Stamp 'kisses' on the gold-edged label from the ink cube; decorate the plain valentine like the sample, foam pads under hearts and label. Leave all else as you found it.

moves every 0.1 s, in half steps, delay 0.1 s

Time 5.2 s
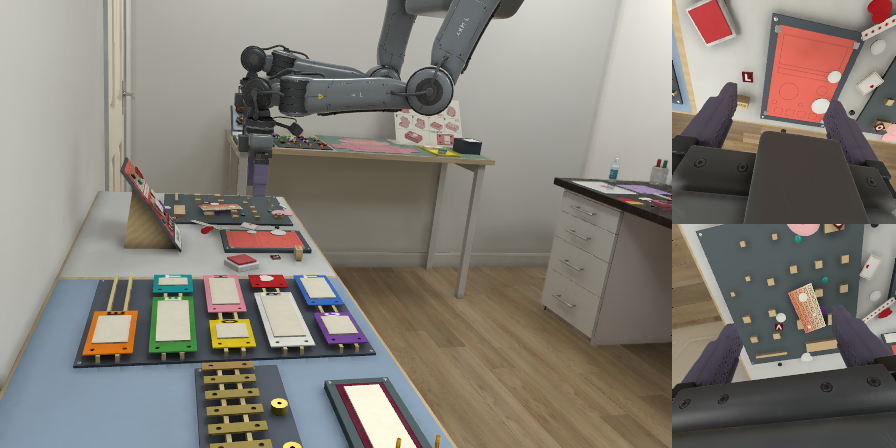C516 R442562665500600500527500404094e531516679 L460578580500600500473500596094e549512566

hold
L499500492
L497498482498498500500
L495496460496494502500
L492494435494490502500
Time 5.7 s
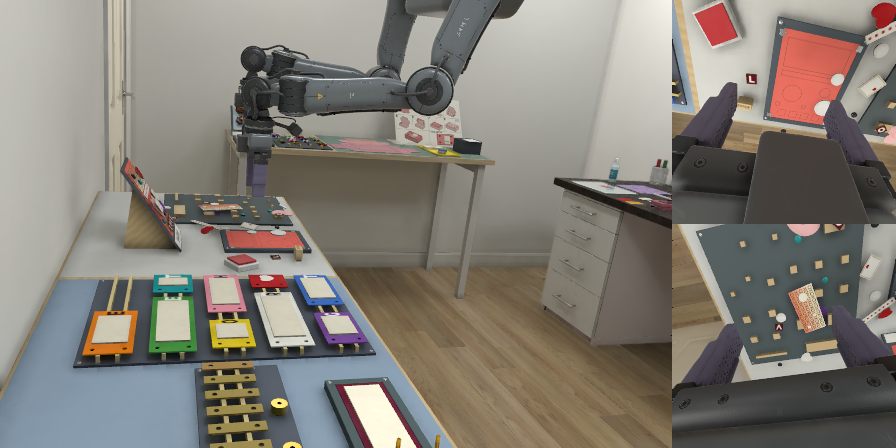C516 R442562665500600500527500404094e531516679 L460578577500600499472501596094e549512565

L490492409490488501500
L487486391488486503500
L488480381488484503500
L490476379488482503500
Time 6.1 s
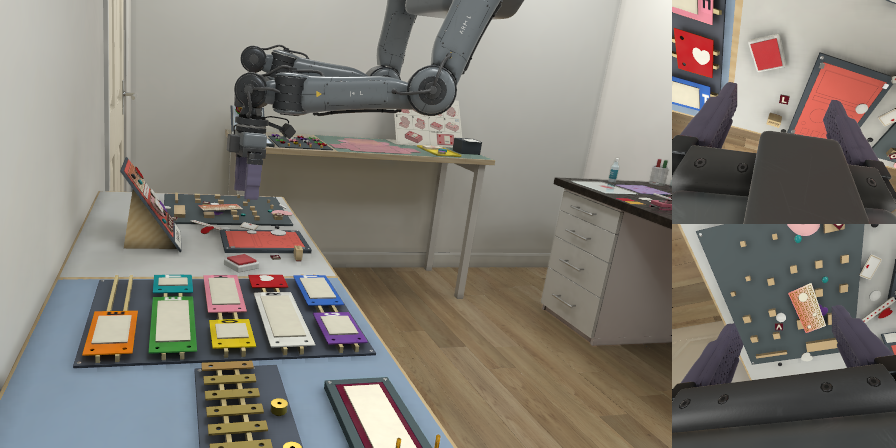C516 R442562665500600500527500404094e531516679 L458575556498600491462507592094e549512557

L492472381488482505500
L494468381488484505500
L498464382488484505500
L500460384488484505500
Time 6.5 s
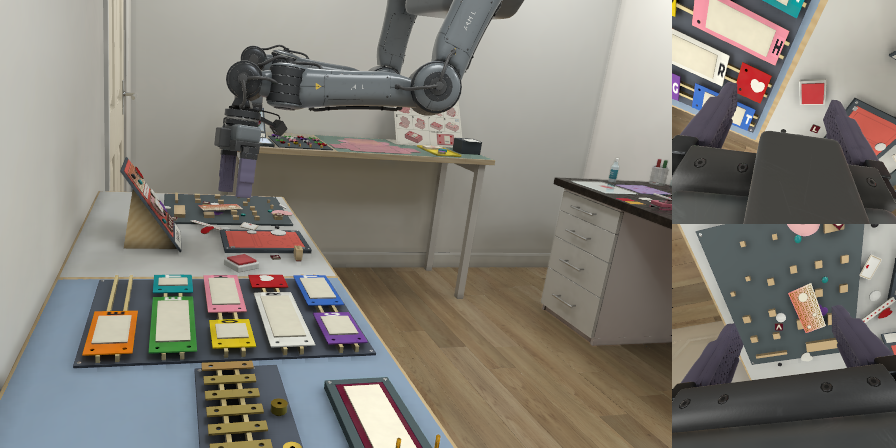C516 R442562665500600500527500404094e531516679 L456569529497598482450514585094e548511547

L502456384488484505500
L501452386488482505500
L505454396488484505500
L506458412490486505500
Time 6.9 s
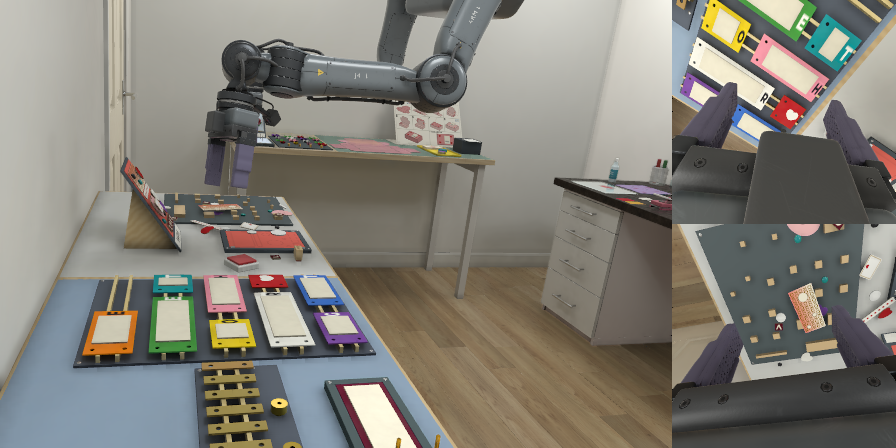C516 R442562665500600500527500404094e531516679 L456559504496596473439519577094e548508537

L506468436494490504500
L503478460496494502500
L501488480
hold
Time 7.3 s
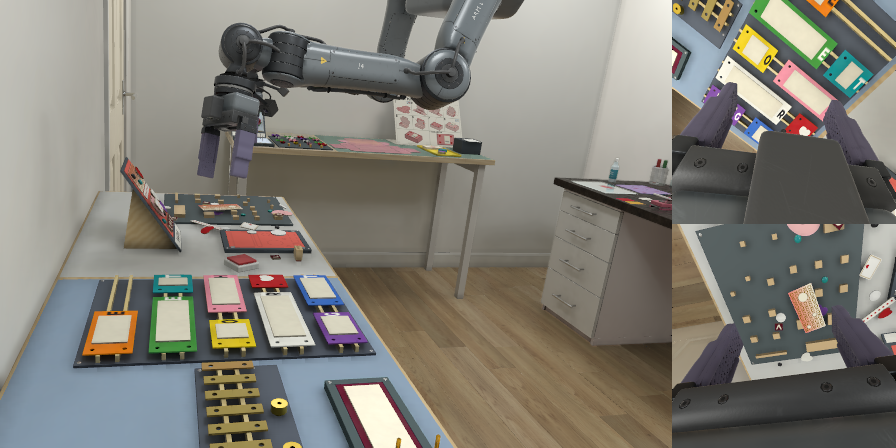C516 R442562665500600500527500404094e531516679 L457552491495595468433521572094e548506531

hold
hold
hold
B501501500
B508504500
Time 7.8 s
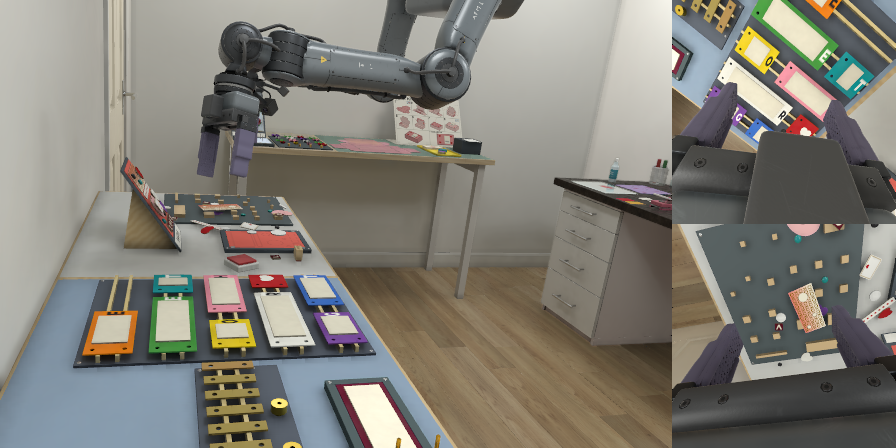C516 R442562665500600500527500404094e531516679 L457552491495595468433521572094e548505531

B519511500
B531518500
B541524500
B547528500
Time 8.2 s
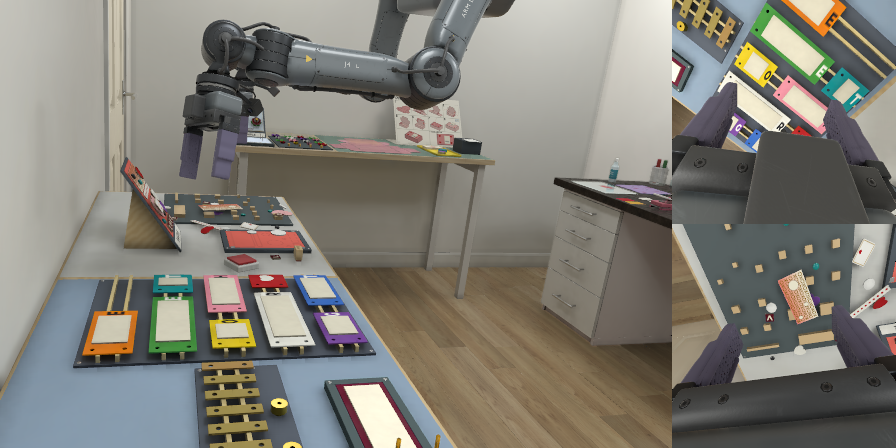C516 R434562657500600500527500404094e525516673 L450552483495595468433521572094e541505524

B551530500
B551529500
B546527500
B539523500
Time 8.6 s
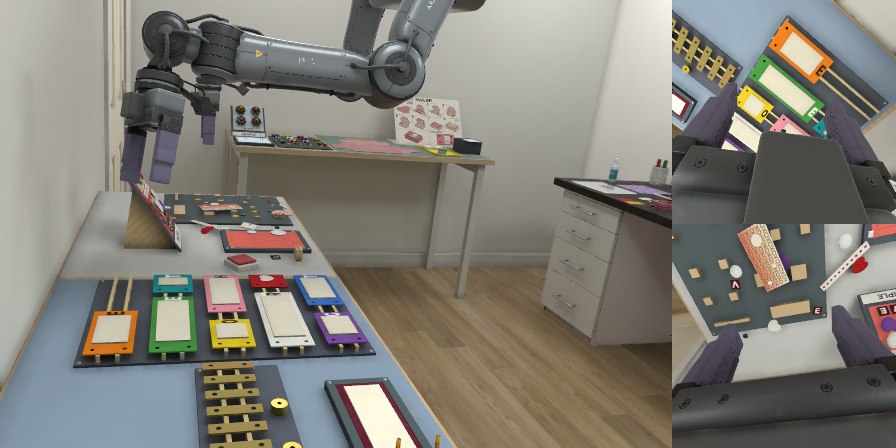C516 R416562638500600500527500404094e508516655 L431552464495595468433521572094e524505506

B530517500
L502502502 B519511500
hold
hold
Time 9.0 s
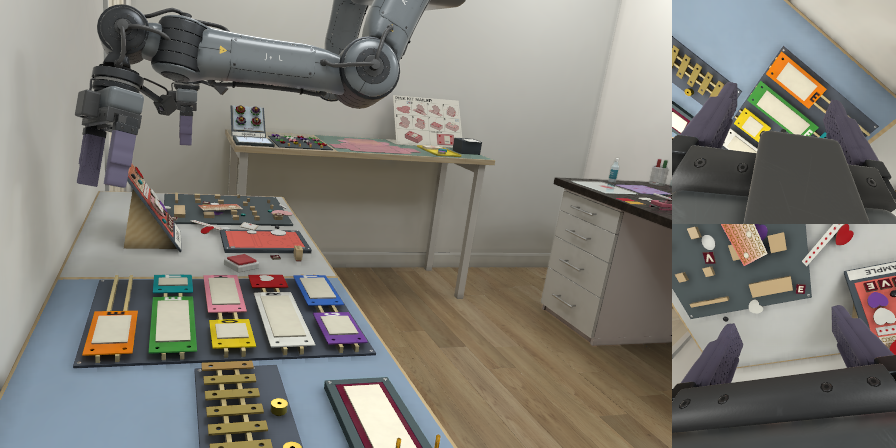C516 R406562628500600500527500404094e496516643 L422552454495595468433521572094e512505494

hold
hold
hold
hold
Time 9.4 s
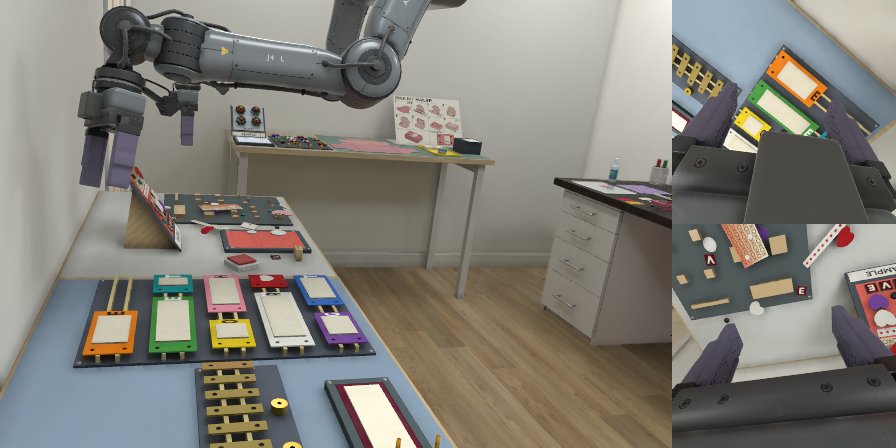C516 R407562629500600500527500404094e496516643 L423552455495595468433521572094e513506495

hold
R500498498
R497496492502494502500
R491490479504484504500
R488484467506476506500
R489478453509466511500
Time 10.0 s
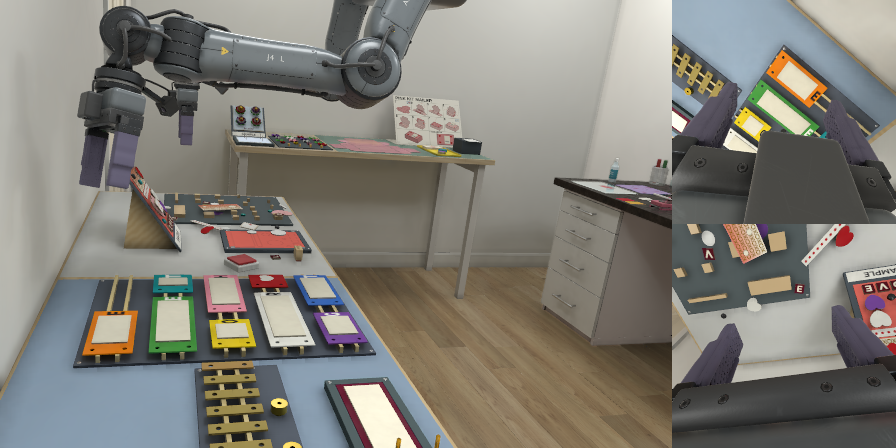C516 R406561626498600501533502406094e496516644 L423552455495595468433521572094e513505494

R492474441511456513500
R497474430513450513500e483498513
R503474420515442515500e481496513
R516476415517434515500e479494521
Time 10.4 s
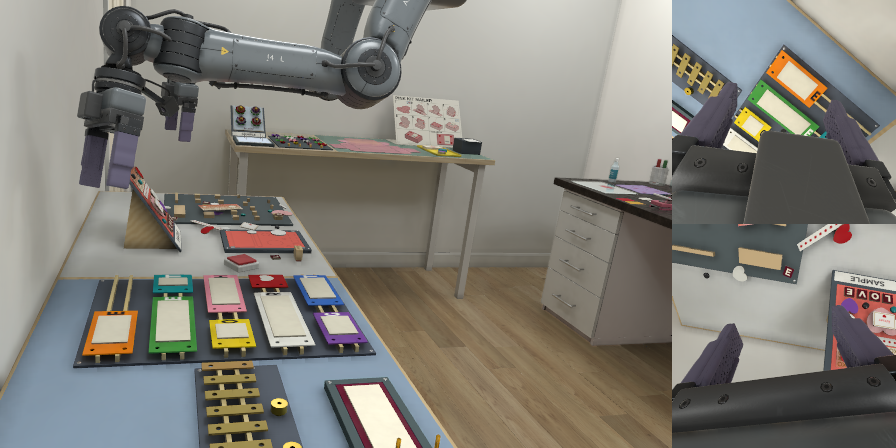C516 R405556616490599507556512418094e492515647 L422552455495595468433521572094e513506494

R534484414519430513500e478494525
R550492415521426513500e478494525
R565502420523424514500e478492527
R580512433523422510500e480492529
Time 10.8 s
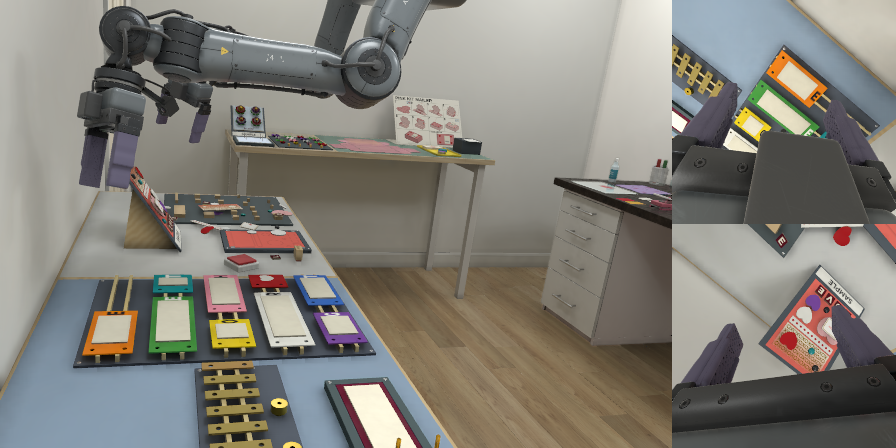C516 R411552595471595512589531466094e487514653 L422552455495595468433521572094e513505494

R594522448524422506500e484492529
R603530465524422504500e484490529
R605534483524426502500e484490531
R606538501524430500500e486490529
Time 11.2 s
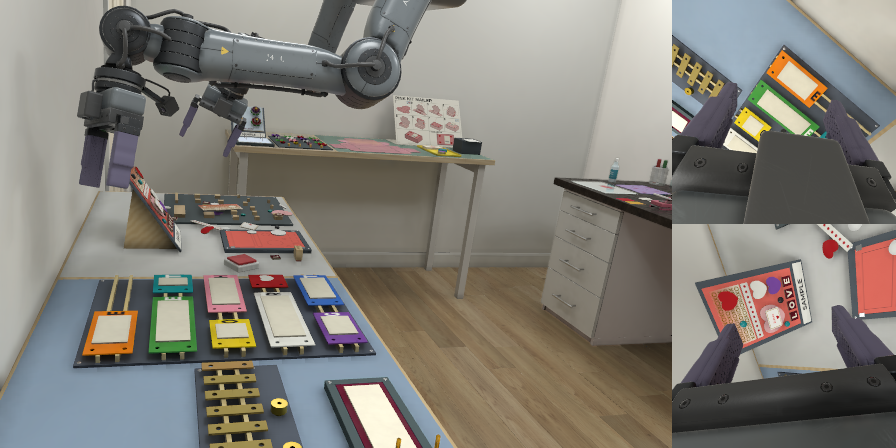C516 R432556583458591508588538528094e482511660 L423552455495595468433521572094e513505494

R603540517524436498500e488490527
R595538526522442495500e492490528
R586534534520448495500e494492524
R574528537518456495500
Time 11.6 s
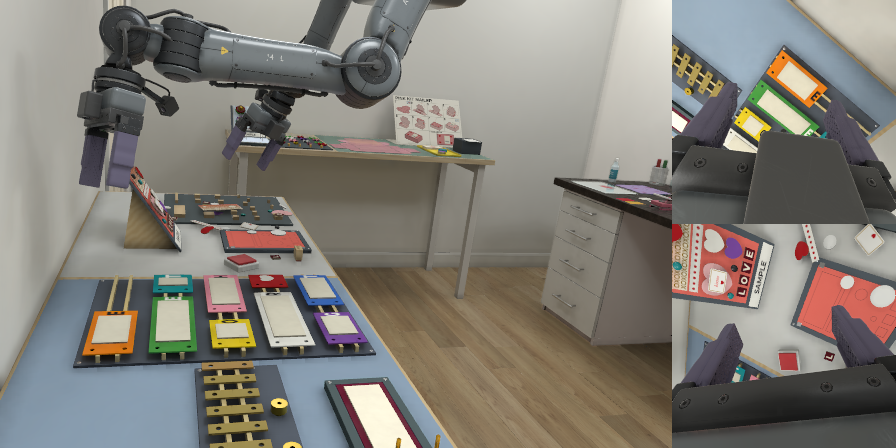C516 R454564586456590503563528572094e479509667 L422552455495595468433521572094e513505494

R558522534514466495500
R542518529510474495500
R529512520508482497500
R515506511
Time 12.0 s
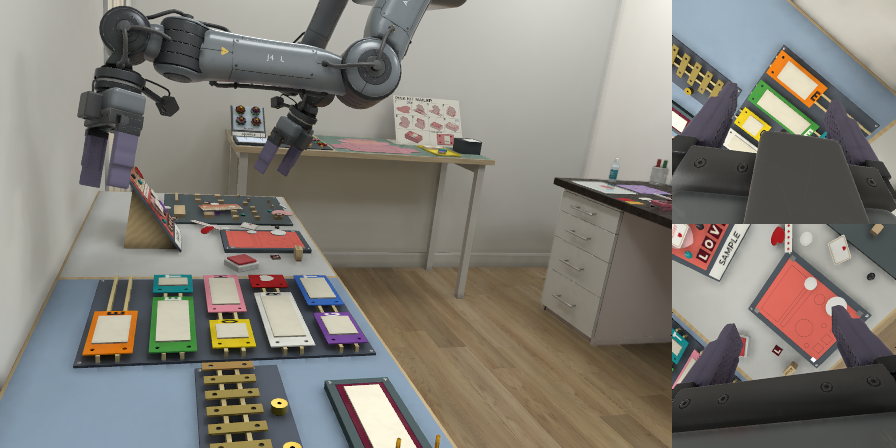C516 R467569593458591501542519589094e476506671 L423552455495595468433521572094e513506494

hold
hold
hold
R500500496
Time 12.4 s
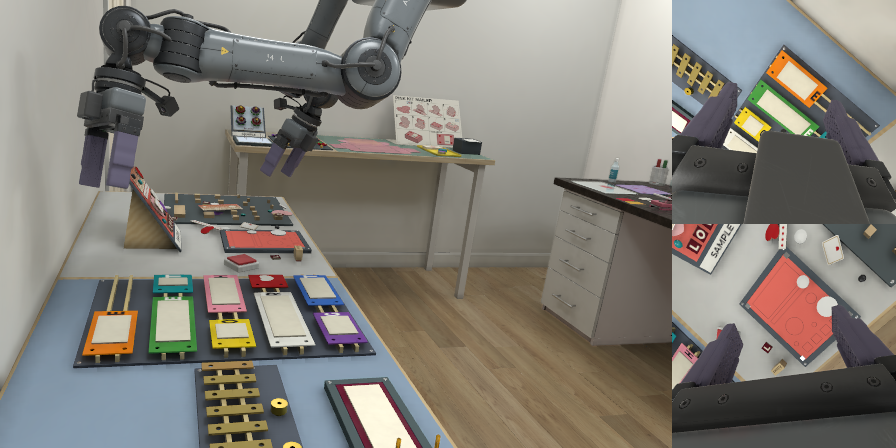C516 R469570595458591501537516591094e477506671 L422552455495595468433521572094e513506494

R503498484496498498500
R508494466492494495500
R511490449489492491500
R518488431485488489500
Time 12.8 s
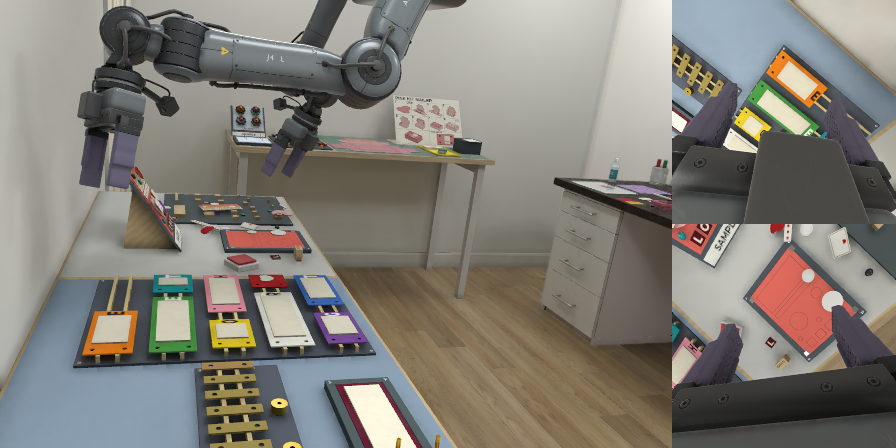C516 R470570591460592498536518592094e475506669 L422552455495595468433521572094e513506494

R525484419483484487500
R530480414483482485500e448486439
R540476414483478483500e440480430
R543474419485474483500e434468430
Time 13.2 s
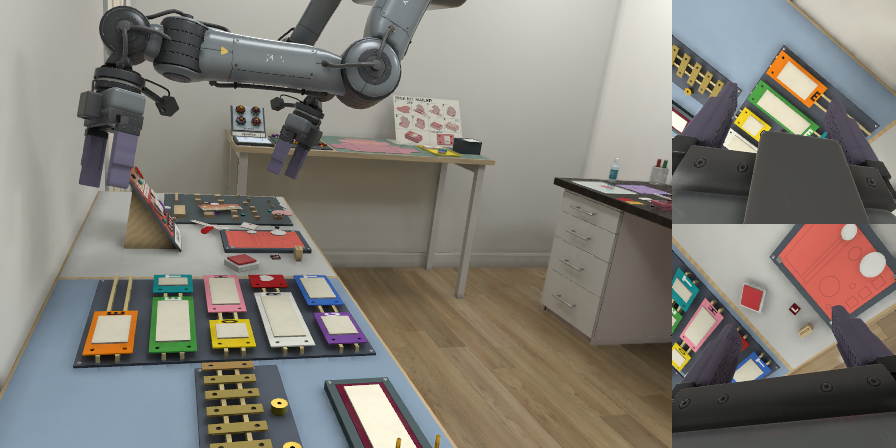C516 R476566574470594483528526593094e466505658 L422552455495595468433521572094e513505494

R549474431491472481500e437462426
R550476445495470482500e437452422
R547482461501470486500e437444422
R539488481507470488500e443436424
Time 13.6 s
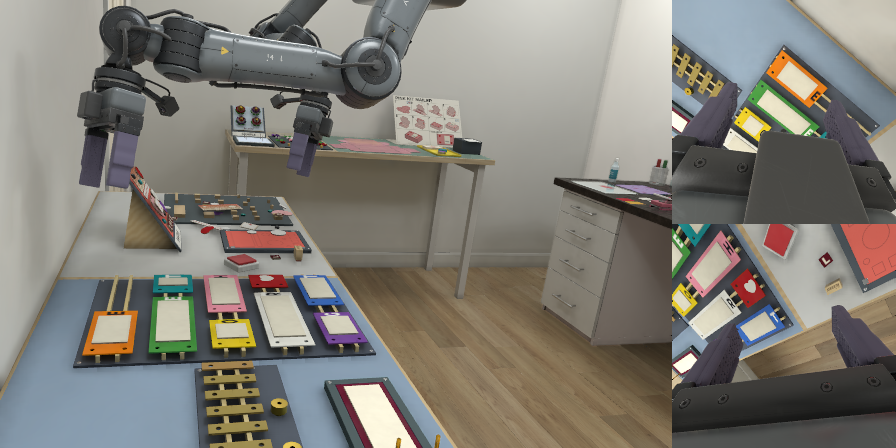C516 R486561558488595471511531595094e452497642 L422552455495595468433521572094e513506494

R530494498511470489500e449430429
R517498513517474491500e454428433
R506502526520478495500e464430438
R496504532520480499500e472432444
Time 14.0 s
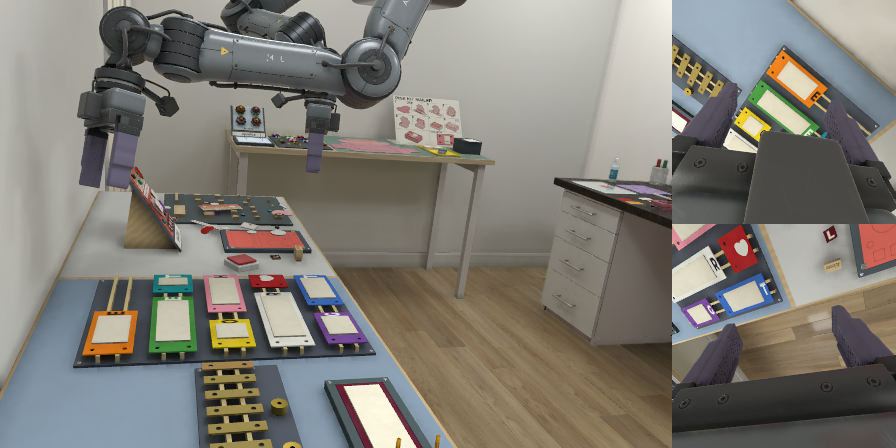C516 R493559557500597478492522597094e440482626 L422552455495595468433521572094e513505494

R486504535520484501500e477436452
R482502535520488503500e485444459
R480502531518492503500e490454467
R482502525514494503500e494466476
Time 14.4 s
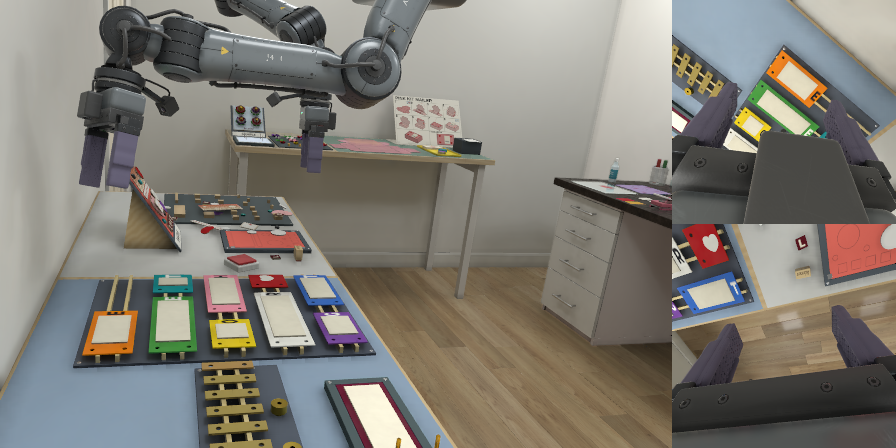C516 R491560564502600491481509598094e435468615 L422552455495595468433521572094e513505494

R487500517508496503500e495478486
R495500508504498500500e498490494
hold
hold
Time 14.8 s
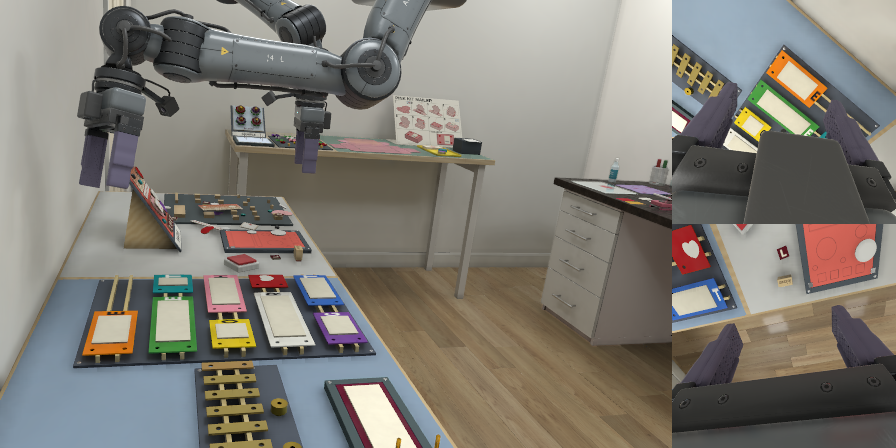C516 R488560569500600500477500597094e434463611 L422552455495595468433521572094e513506494

hold
hold
R500506500e500506498 L500506500e500508500
R500518500e500518500 L500518500e500520500
R500530500e500532500 L500532500e500532500
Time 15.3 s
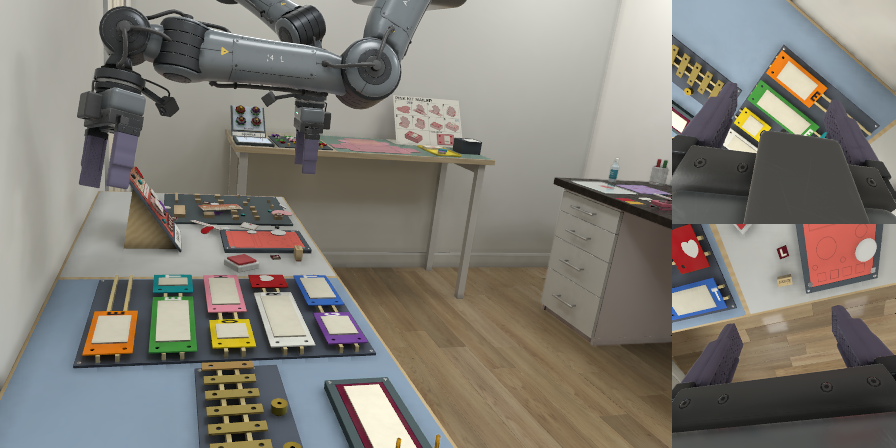C516 R488561569500600500477500597094e434463611 L422553455495595468433521572094e513506494

R500542500e500542500 L500542500e500540500
R500552500e502548500 L500552500e500544500
R500552500e502548500 L500552500e500544500
R500544500e502544500 L500546500e500542500
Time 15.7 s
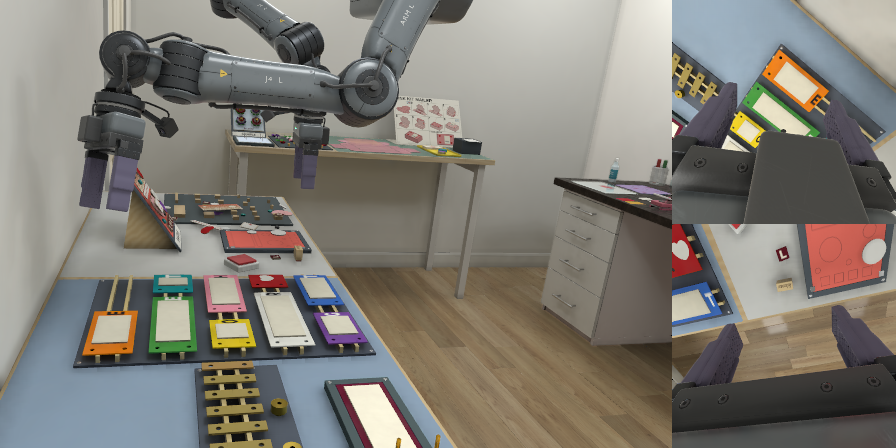C516 R488570569500600500477500597094e435472611 L422562455495595468433521572094e513514494

R500540500e500542500 L500540500e500540500
R500540500e500540500 L500538500e500540500
R500540500e500540500 L500540500e500540500
R498538500e500540500 L500540500e500540500
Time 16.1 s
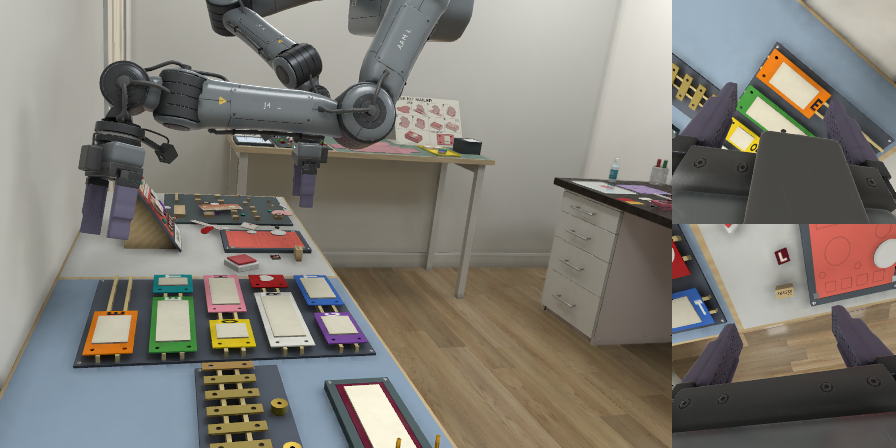C516 R488579569500600500477500597094e435482611 L422571455495595468433521572094e513524494

R500540500e500540500 L500540500e500540500
R500538500e500540498 L500538500e500540500
R500540500e500540498 L500538500e500540500
R500540500e500540500 L500540500e500540500
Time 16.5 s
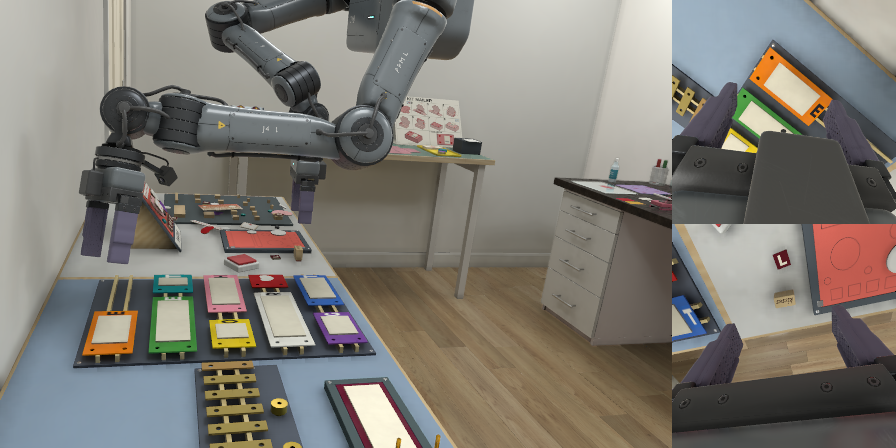C516 R488589569500600500477500597094e435491611 L422581455495595468433521572094e513533494

R500538500e500538500 L500538500e500540500
R500528500e498534498 L500530500e500540500
R500516500e498522498 L500516500e500528500
hold
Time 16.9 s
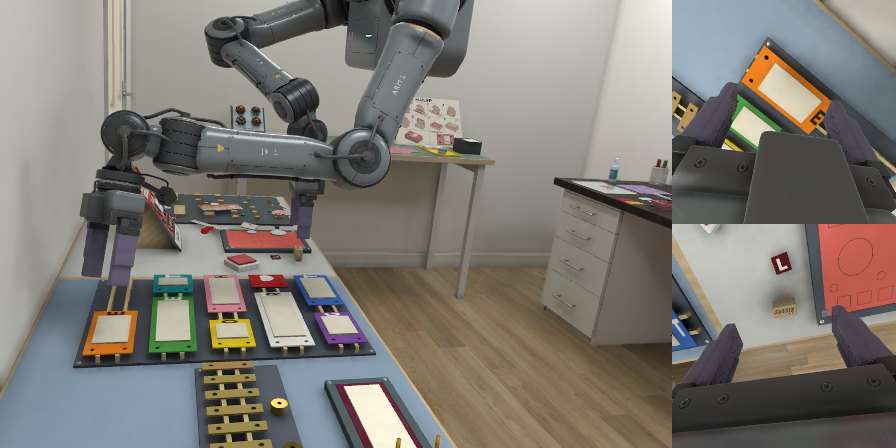C516 R488597569500600500477500597094e435499611 L423589455495595468434521572094e513542494

hold
hold
hold
hold
